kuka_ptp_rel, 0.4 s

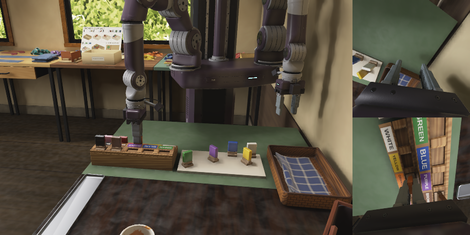R joints 52 30 38 111 11 1 48, 235 -410 69, 1 0 -100, 94 -35 1, 12. L joints -8 -1 51 121 0 10 5, 276 160 147, 0 0 -100, 5 100 0, 50. Torso joints 675. Base. Camera 1214 -479 525, -91 20 -36, 21 98 0

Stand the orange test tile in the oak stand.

R: PTP_REL {A1 -0.16, A2 0.22, A3 1.53, A4 -1.15, A5 0.40, A6 -0.76, A7 -0.34}
R: GRIP(8.7)
L: PTP_REL {A1 -0.01, A2 -0.01, A3 -0.03, A4 -0.01, A5 -0.02, A6 0.06, A7 0.03}
